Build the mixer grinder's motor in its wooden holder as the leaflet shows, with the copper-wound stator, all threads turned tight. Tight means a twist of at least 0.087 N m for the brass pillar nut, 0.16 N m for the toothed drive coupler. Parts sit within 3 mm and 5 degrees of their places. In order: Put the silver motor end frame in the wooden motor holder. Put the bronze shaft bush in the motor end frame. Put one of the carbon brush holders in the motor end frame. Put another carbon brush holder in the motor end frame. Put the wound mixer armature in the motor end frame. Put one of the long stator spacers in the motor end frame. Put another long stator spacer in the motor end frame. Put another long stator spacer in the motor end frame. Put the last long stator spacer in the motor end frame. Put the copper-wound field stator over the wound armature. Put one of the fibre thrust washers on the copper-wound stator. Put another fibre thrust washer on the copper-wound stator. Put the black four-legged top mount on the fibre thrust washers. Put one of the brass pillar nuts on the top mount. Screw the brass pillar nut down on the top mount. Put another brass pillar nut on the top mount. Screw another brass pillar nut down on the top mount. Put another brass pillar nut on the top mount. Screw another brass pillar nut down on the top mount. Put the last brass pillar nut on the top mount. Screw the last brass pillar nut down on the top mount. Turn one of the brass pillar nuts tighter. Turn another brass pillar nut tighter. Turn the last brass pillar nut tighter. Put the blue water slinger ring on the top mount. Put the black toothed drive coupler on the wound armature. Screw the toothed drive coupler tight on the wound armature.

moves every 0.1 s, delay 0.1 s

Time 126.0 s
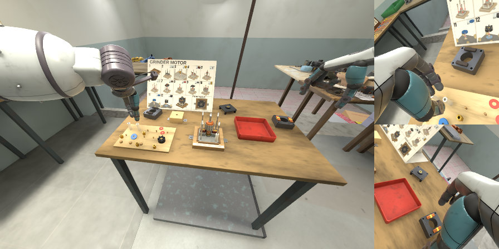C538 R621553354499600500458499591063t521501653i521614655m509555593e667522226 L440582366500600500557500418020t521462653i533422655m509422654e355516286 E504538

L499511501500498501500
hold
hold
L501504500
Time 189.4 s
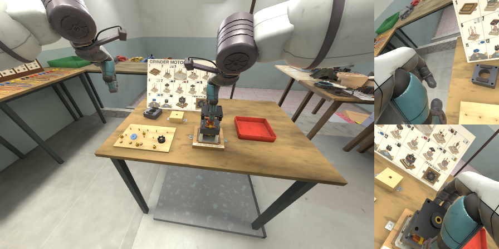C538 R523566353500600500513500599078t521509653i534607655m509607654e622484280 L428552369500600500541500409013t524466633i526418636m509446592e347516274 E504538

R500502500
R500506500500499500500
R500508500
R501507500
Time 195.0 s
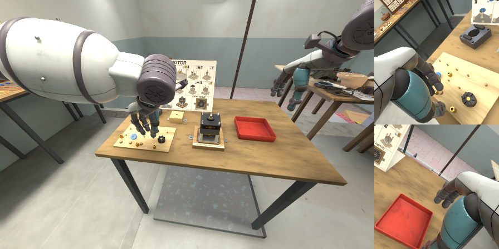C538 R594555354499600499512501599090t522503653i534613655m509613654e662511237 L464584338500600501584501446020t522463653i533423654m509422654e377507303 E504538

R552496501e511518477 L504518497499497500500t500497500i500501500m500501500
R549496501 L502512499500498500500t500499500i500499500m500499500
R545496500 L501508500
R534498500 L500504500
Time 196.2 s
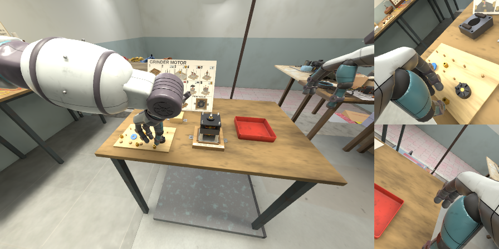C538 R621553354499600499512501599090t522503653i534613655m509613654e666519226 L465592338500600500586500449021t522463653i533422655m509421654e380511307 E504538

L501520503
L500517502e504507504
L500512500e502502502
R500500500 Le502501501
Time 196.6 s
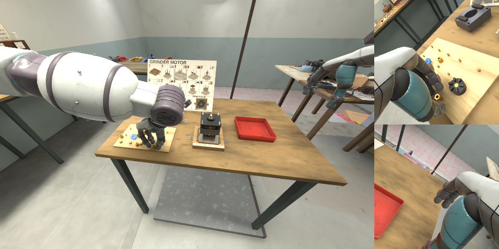C538 R621553354499600499512501599090t522503653i534613655m509613654e666519226 L465599338500600499586500449021t522463653i533422655m509421654e381514308 E504538

L500502499
hold
Lt500499500i500502500m500501500
Lt500496500i500505500m500505500
hold
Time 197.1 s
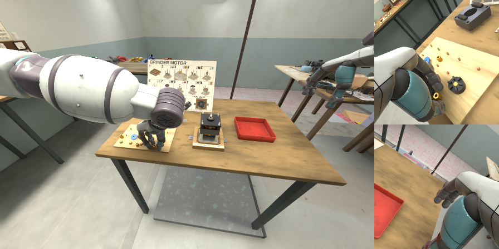C538 R621554355499600499512501599090t522503653i534613655m509613654e666519226 L465600338500600500586500449020t522462653i533422655m509422654e381515308 E504538

Lt500496500i500505500m500505500
Lt500496500i500505500m500505500
Li500505500m500505500
Lt499496500i500505500m500505500
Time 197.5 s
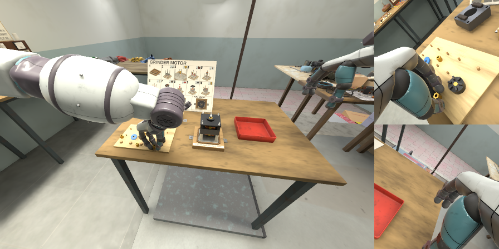C538 R621554355499600499512501599090t522503653i534613655m509613654e666519226 L465600338500600500586500449008t522457653i534429655m509429654e381515308 E504538

Lt499496500i500506500m500505500
Lt499498500m500505500
Lt500497499i500501499m500501499
Lt501494498i499502498m499501498
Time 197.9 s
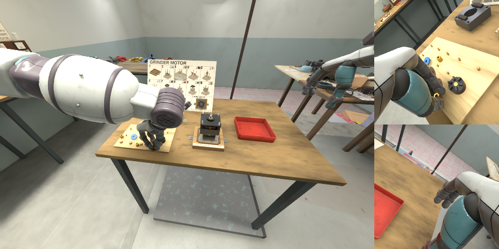C538 R621554355499600499512501599090t522503653i534613655m509613654e666519226 L465600338500600500586500449002t521456654i534433655m509433655e381515308 E504538

Lt501492497m499501498
Lt501495498
Lt500495498i499504499m500503499
Lt500495499
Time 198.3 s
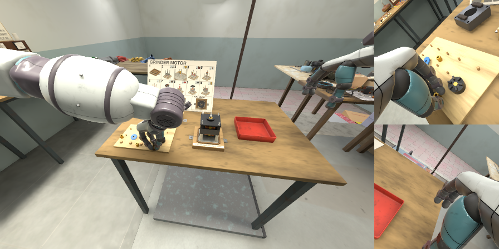C538 R621554355499600499512501599090t522503653i534613655m509613654e666519226 L465600338500600500586500449001t522454652i534433654m509432654e381515308 E504538

hold
Lt501494499m500503499
L500499500
L500494500t501493498
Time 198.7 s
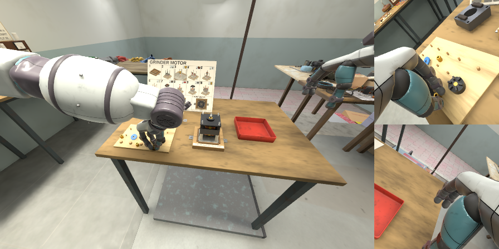C538 R621554355499600499512501599090t522503653i534613655m509613654e666519226 L465600338500600500586500449001t521454653i533433655m509433654e381515308 E504538

L501487500
L506475501
L514466503m500504499e509480500
L526464505500499500500e527468505
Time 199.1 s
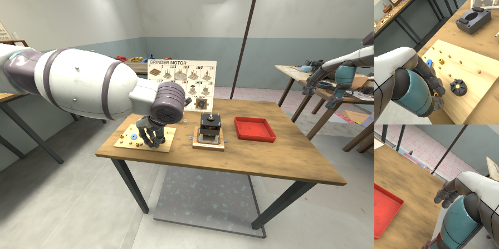C538 R621553355499600499512501599090t522503653i534613655m509613654e666519226 L467592338500600500586500449000t522454653i533433655m509433654e383510308 E504538

L537468506e539461508
L543471507500499500500t501492498i499505499e544469511
L543473507m499504498e543481512
L542473508500499500500i499505498e541484511
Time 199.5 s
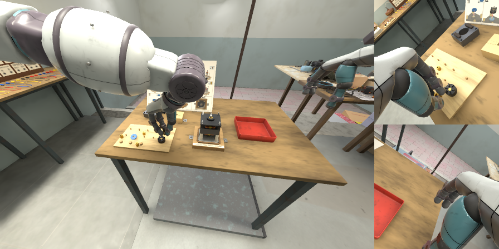C538 R621553355499600499512501599090t522503653i534613655m509613654e666519226 L482579341500600500587500450000t522454653i534433655m509433655e399497312 E504538

L542473508500499500500e542484509
L543473507500499500500e541486508
L543474507500499500500e540487506
L541476507e539483502
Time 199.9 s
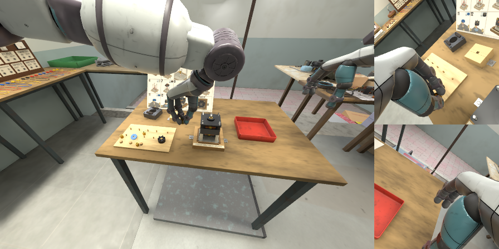C538 R621553355500600499512501599090t522503653i534613655m509613654e666519226 L500568344499600499588501452000t522453653i534433654m508433654e417491315 E504538

L536482506e538476496
L527495504e529482496
L518509503500499499500e519498502
L508517502e509507505
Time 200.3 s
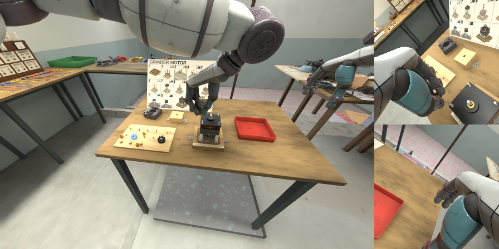C538 R621553355499600499512501599090t522503653i534613655m509613654e666519227 L514562346499600499588501452000t522453653i534433654m508433654e430485315 E504538

L502516502
L500509500
L500502499
hold
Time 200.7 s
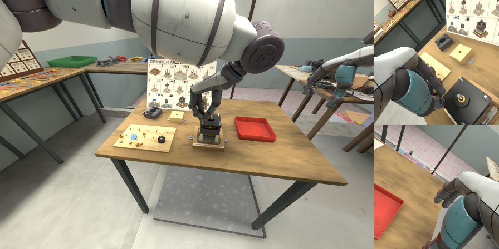C538 R621553354499600499512501599090t522503653i534613655m509613654e666518226 L516568346500600499588500453000t522453653i534433654m508433654e431487316 E504538

hold
L499503501501500500500
L499506501
L499508500
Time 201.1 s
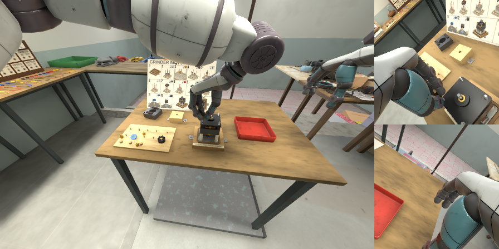C538 R621553354499600499512501599090t522503653i534613655m509613654e666519226 L515568347500600500588500453000t522453653i534433654m508433654e431487316 E504538

L500507500
L500504500
hold
hold
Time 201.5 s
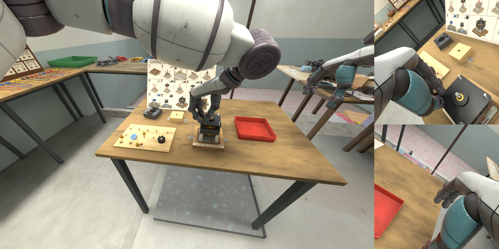C538 R621553354499600499512501599090t522503653i534613655m509613654e666519226 L515571347500600500588500453000t522453653i534433654m508433654e431488317 E504538

L500503500
L500506500
hold
hold
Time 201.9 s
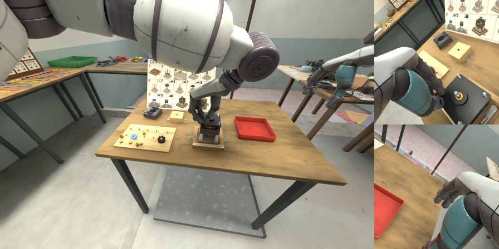C538 R621553354499600499512501599090t522503653i534613655m509613654e666519226 L515572347500600500588500453000t522454653i534434654m508434654e431489317 E504538

hold
L499501500500523500500t500492497e483497496
L499501499500547500500
L498500499500557500500e447503490
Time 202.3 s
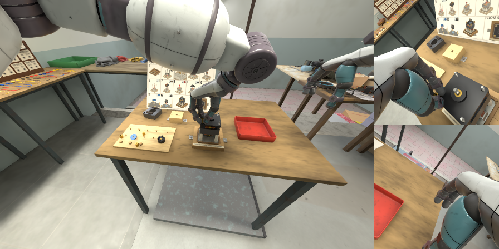C538 R621553355499600499512501599090t522503653i534613655m509613654e666519226 L515572347499600500569501427000t522453653i534434654m508434654e424488316 E504538

L497501499500558499500e436523493
L498501499500557499500
L497501500500555498500
L497500500500552498500
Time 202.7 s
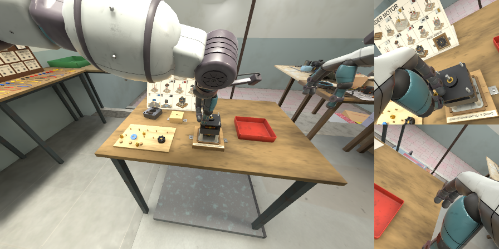C538 R621553354499600499512501599090t522503653i534613655m509613654e666519226 L515572346498600500494500400000t522453652i534434654m508434654e399498312 E504538

L497500500500548498500e449526484
L497500501500545499500
L498500501500541499500
L498500501499537498500e478521493
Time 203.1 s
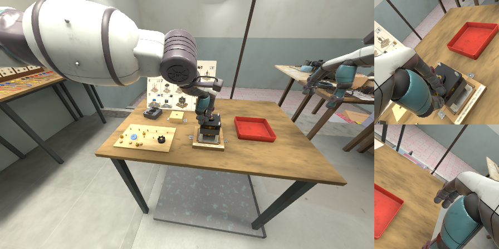C538 R621553355499600499512501599090t522503653i534613655m509613654e666519226 L514572346498600501434499425000t522453652i534433654m508434654e383508308 E504538

L498500502499536498500
L498500502499536499500
L498500502499536499500e497538508
L499500502499536499500
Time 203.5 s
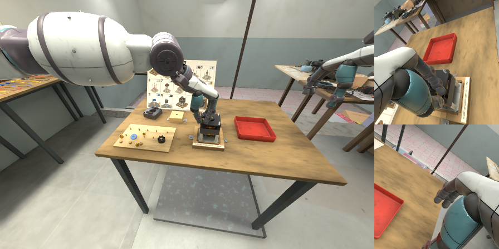C538 R621553355499600499512501599090t522503653i534613655m509613654e666519226 L514572347499600501405499468000t522453652i534433655m508434654e379518308 E504538

L498501502499538499500
L499500502499540500500
L499500502499542501500t499494498i498506498e525523518
L500501502499546501500
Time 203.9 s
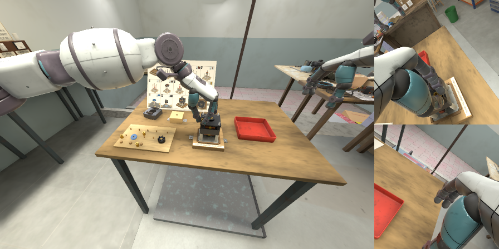C538 R621553355500600499512501599090t522503653i534613655m509613654e666519226 L514572347500600501403500525000t522452652i534433655m508433654e386531314 E504538

L500500502499551501500e544514523
L500501502499554501500
L501501501500556501500e556500522
L501501501500558501500e558492519
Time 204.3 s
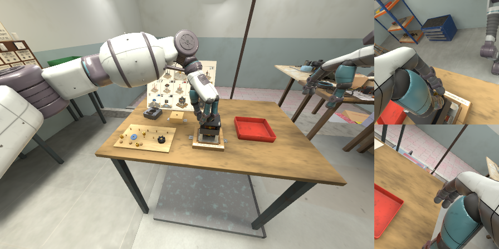C538 R621553355500600499512501599090t522503653i534613655m509613654e666519226 L514572347501600501447500585000t521452652i533433655m508433654e405536324 E504538

L501500501500557502500e556488515
L501500500500553502500e549480510
L501500500500548502500e541469505
L501500500500537502500t500496499i500503499m500502499e530466501
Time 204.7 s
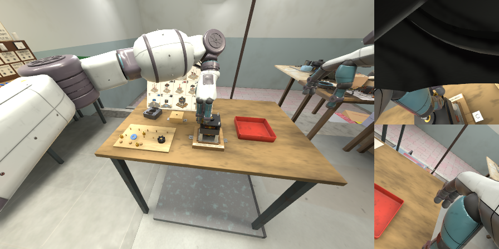C538 R621553355499600499512501599090t522503653i534613655m509613654e666518226 L515572348502600500522500598000t521453652i533433655m508434654e425528328 E504538

L500500500501519502500t500499500i500499500m500499500
Lt500500499
Lt500500499i500499500m500498500
L500500500500500501500t500501500i500499500
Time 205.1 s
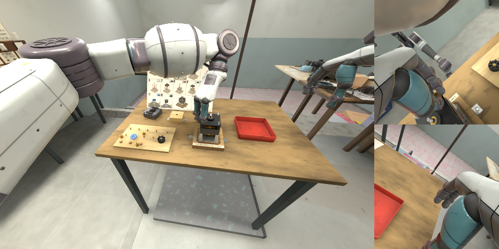C538 R621553354499600499512501599090t522503653i534613655m509613654e666519226 L515572348500600500538500593001t521454652i533432655m508433654e428523328 E504538

L500500500t500501500i500498500m500498500
Lt500504500i500495500m500494500
Lt500506501i500491500m500490501
Li500493500m501490501
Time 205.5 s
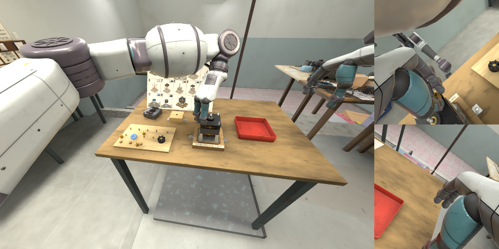C538 R621553354499600499512501599090t522503653i534613655m509613654e666518226 L515572347499600500538500593010t521458652i534427655m508427654e429522328 E504538

Lt500503501i500496500m501495501
L500500500t501500500m501500500
Li500501500m500502500
Lt500499500
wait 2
L499500500500477500500e485483495
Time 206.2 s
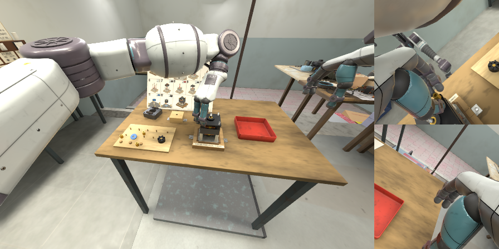C538 R621553354499600499512501599090t522503653i534613655m509613654e666518226 L515572348499600500538500593015t521460653i534424655m509424655e429522328 E504538

L499500500500454500500e466481491
L497498500500443499500
L497500499500442498500
L497499500500442498500e440499481
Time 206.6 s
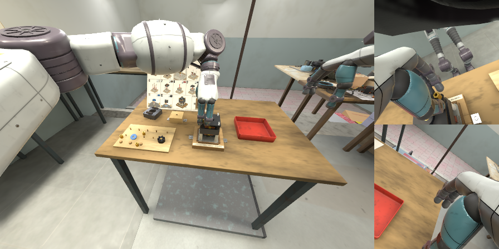C538 R621553355499600499512501599090t522503653i534613655m509613654e666519226 L515572348498600501476499597015t521460653i534424655m509424655e412519324 E504538

L498498499500443498500
L499498498500443498500e445484473
L499498497500445498500
L499498497500451497500e461472471
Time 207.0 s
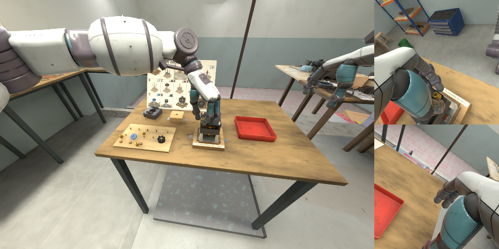C538 R621553354499600499512501599090t522503653i534613655m509613654e666518226 L514572347497600500412497547015t521460653i534424655m509424655e392511313 E504538

L499500498501457497500
L500499499501460498500e484459474
L500499498501465498500
L501499498501470498500e503453478
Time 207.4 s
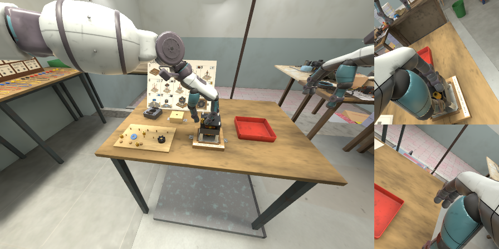C538 R621553354499600499512501599090t522503653i534613655m509613654e666518226 L514572347498600500401498487015t521460653i534424655m509424655e385495303 E504538

L500500499501473499500
L500499500501473500500m500499500e515456482
L500500499500473500500e513470488
L501500499500473500500e509485495
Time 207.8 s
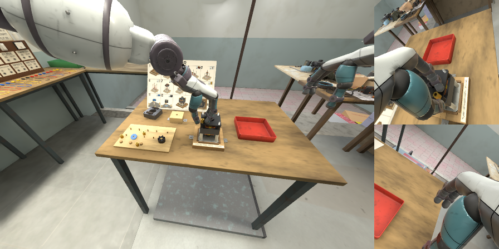C538 R621553355499600499512501599090t522503653i534613655m509613654e666518226 L514572346500600500414500449015t521460653i534424655m509424654e389479297 E504538

L500500499501473500500e506498502
L501500500501473501500e505507508
L501500500501468501500e508515515
L501501500500461501500e514524524
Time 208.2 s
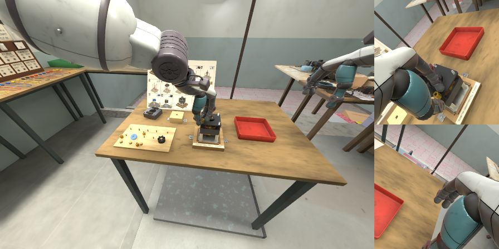C538 R621553354499600499512501599090t522503653i534613655m509613654e666519226 L514572346500600500441500419015t521460653i534424655m509424654e392481299 E504538

L502500501501455501500e525524529
L502501500501449501500
L503501500500445501500t500498500i500502500m500502500
L503499500500444502500t500495500i500505500m500505500e557511527
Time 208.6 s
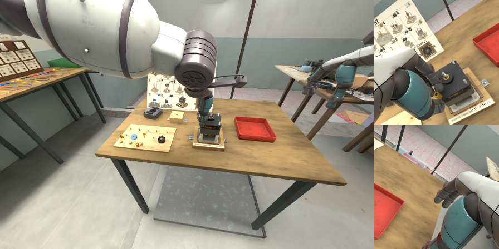C538 R621553354500600499512501599090t522503653i534613655m509613654e666518226 L515572346502600500506500400015t521460653i534424655m509424654e407485309 E504538

L502499500500448503500i500505500e550525529
L501502500500467503500t500495500i500505500m500505500
L501501499t500495500i500506500m500505500
Lt500498500i500506500m500499500
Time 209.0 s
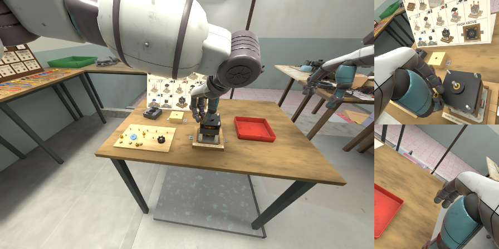C538 R621554354499600499512501599090t522503653i534613655m509613654e666518226 L515572346501600501561500421005t521455653i534430655m509429655e420492316 E504538

Li500501499m500501499
Lt500496498i499502498m500502498
L500501500499504500500t501493497i498504497m500504498
L499500499499523500500
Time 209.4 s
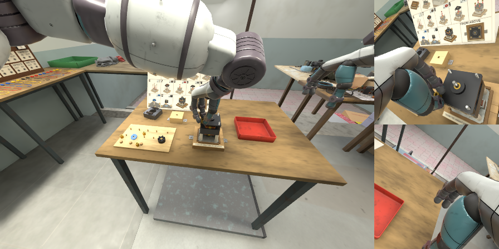C538 R621553355499600499512501599090t522503653i534613655m509613654e666519226 L515572346500600501561501420002t521453653i534431655m509430654e420492317 E504538

L498499499500544500500t501495499i499504499m500502500e453508490
L497499499500554499500
L496499499500555499500t501494499i499505499m500503500e437520483
L497500499500551499500t501493498i499506498m500504498e443522483
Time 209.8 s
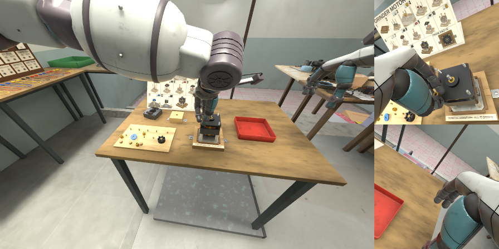C538 R621553355499600499512501599090t522503653i534613655m509613654e666519226 L515573346498600500503500400001t522452653i534431655m509431654e399497312 E504538

L497500500500547498500
L497500500500543498500t500493498i499507498m499504498e459524486
L497499500500540498500
L498499501499537499500
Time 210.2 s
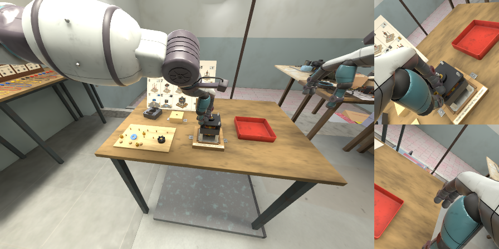C538 R621553354499600499512501599090t522503653i534613655m509613654e666519226 L514572346498600501440500420000t522451653i534431655m509432654e383506307 E504538

L498500501499536499500e483520496
L499500501499535499500
L499500501499535499500e495536507
L499500501498535499500
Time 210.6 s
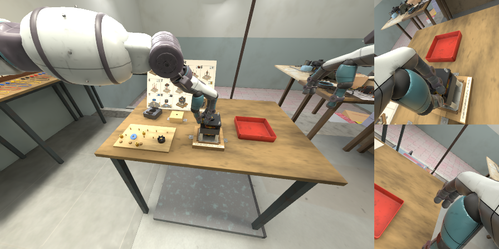C538 R621553354499600499512501599090t522503653i534613655m509613654e666519226 L514572346499600502408499460000t521451653i534431655m508432654e379516307 E504538

L499500502498536499500
L500500501499539500500t501493498m500504499
L500500501499541501500
L500500501499545501500e533521521
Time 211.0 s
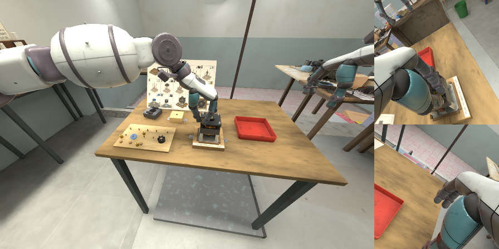C538 R621553354500600499512501599090t522503653i534613655m509613654e666518226 L514572347500600501401500514000t521451653i534432655m508432654e385529314 E504538

L501500501499550501500e542516523
L501500501499554501500e551510524
L502500501500556501500e557503523
L502500500500557502500e559494520
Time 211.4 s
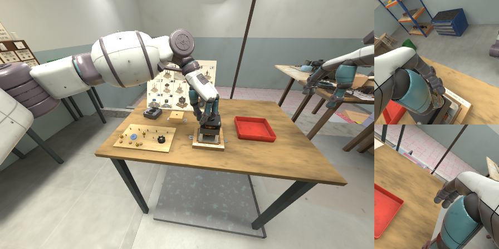C538 R621553354500600499512501599090t522503653i534613655m509613654e666518226 L514572347501600500437500577000t521451653i534432655m508432654e404535323 E504538

L502500500500557502500e558489516
L503500500501557502500e553471510
L502500499501555502500t501491497m500503498e548459505
L501500499501538503500t501494498i499503499m501501499e531470501
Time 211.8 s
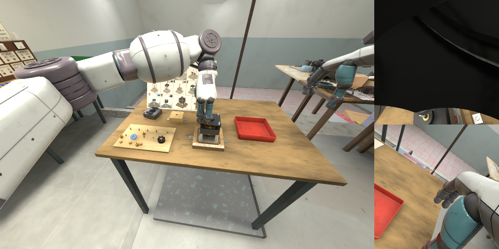C538 R621553354500600499512501599090t522503653i534613655m509613654e666518226 L515572348502600500515500599000t521452653i534433655m508433654e425525328 E504538

L501500500501516503500t501501499i500497500m501496500
L499500500t500507500i500492500m501491501
Lt500508500i500491500m500491501
Lt499508501i499493500m500492501
